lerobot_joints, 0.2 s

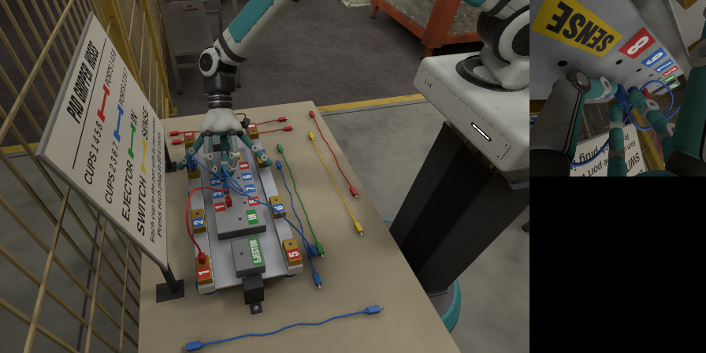R joints 19 57 82 48 60 -130, 667 -34 111, 10 64 -76, 14 75 64, 21, tips 0 -14 143, 112 -37 130, 14 15 146, -14 15 146, -112 -37 130. Torso joints 806. Base. Camera 698 517 668, -16 -67 -73, -97 23 1
{"j1.pos": 18.5, "j2.pos": 56.9, "j3.pos": 82.1, "j4.pos": 47.5, "j5.pos": 59.6, "j6.pos": -130.0, "grip.pos": 13, "thumb_x.pos": 0.0, "thumb_y.pos": -14.4, "thumb_z.pos": 143.2, "index_x.pos": 112.5, "index_y.pos": -36.6, "index_z.pos": 129.6, "middle_x.pos": 13.5, "middle_y.pos": 14.7, "middle_z.pos": 146.3, "ring_x.pos": -13.8, "ring_y.pos": 15.0, "ring_z.pos": 146.2, "little_x.pos": -111.9, "little_y.pos": -36.6, "little_z.pos": 130.0, "t1.pos": 806.2, "forward.pos": 0.0, "left.pos": 0.0, "turn_left.pos": 0.0}

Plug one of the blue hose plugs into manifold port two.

{"j1.pos": 18.5, "j2.pos": 57.0, "j3.pos": 82.1, "j4.pos": 47.5, "j5.pos": 59.5, "j6.pos": -130.0, "grip.pos": 21, "thumb_x.pos": 0.0, "thumb_y.pos": -26.8, "thumb_z.pos": 147.3, "index_x.pos": 112.5, "index_y.pos": -36.7, "index_z.pos": 129.8, "middle_x.pos": 13.6, "middle_y.pos": 19.9, "middle_z.pos": 146.6, "ring_x.pos": -13.7, "ring_y.pos": 20.5, "ring_z.pos": 146.3, "little_x.pos": -113.0, "little_y.pos": -36.7, "little_z.pos": 128.9, "t1.pos": 806.1, "forward.pos": 0.0, "left.pos": -0.2, "turn_left.pos": 0.0}
